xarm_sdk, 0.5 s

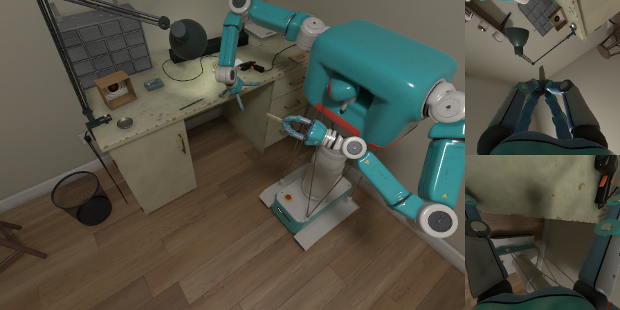R 245 -474 779, -58 -24 -77, -74 56 38, 126, tips 0 -105 99, 104 0 100, 0 104 100, -104 0 100. L 400 -14 994, 48 -87 7, -3 -10 -99, 4, tips 0 8 123, 5 0 122, 0 -9 123, -5 0 123. Camera 881 372 1540, -37 -52 -77, -82 57 1
right.set_servo_cartesian([244.7, -473.6, 778.9, 154.0, -30.5, -113.4])
right.set_gripper_position(850)
right.move_thumb(0.0, -105.1, 98.6)
right.move_index(104.0, 0.0, 100.3)
right.move_middle(0.0, 104.0, 100.2)
right.move_ring(-104.0, 0.0, 100.3)
left.set_servo_cartesian([400.3, -14.4, 994.3, -86.0, -4.5, -151.4])
left.set_gripper_position(24)
left.move_thumb(0.0, 8.3, 122.6)
left.move_index(5.4, 0.0, 122.2)
left.move_middle(0.0, -8.6, 122.9)
left.move_ring(-5.2, 0.0, 123.0)

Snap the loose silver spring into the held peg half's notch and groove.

right.set_servo_cartesian([243.6, -472.9, 785.2, 151.9, -30.1, -111.8])
right.move_thumb(0.0, -105.9, 97.0)
right.move_index(105.1, 0.0, 98.4)
right.move_middle(0.0, 105.0, 98.2)
right.move_ring(-105.7, 0.0, 98.5)
left.set_servo_cartesian([400.7, -14.4, 994.1, -86.0, -4.5, -151.4])
left.set_gripper_position(0)
left.move_thumb(-1.0, -14.8, 105.6)
left.move_index(-24.6, -5.0, 96.3)
left.move_middle(-2.0, 28.4, 88.9)
left.move_ring(29.8, -5.0, 89.0)
